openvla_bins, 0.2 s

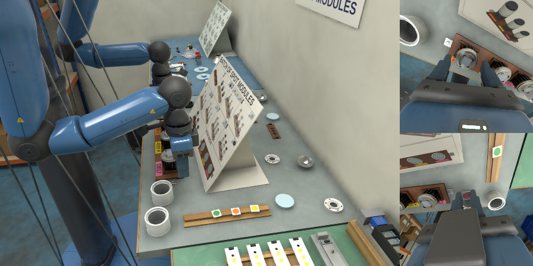R -46 97 760, 4 83 55, 21 53 -82, 21. L -125 -80 1063, 4 83 55, 42 49 -76, 69. Base. Camera 605, -4 -83 -56

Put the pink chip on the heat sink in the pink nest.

114 103 152 129 132 131 48 128 128 128 128 128 128 188 128 128 128
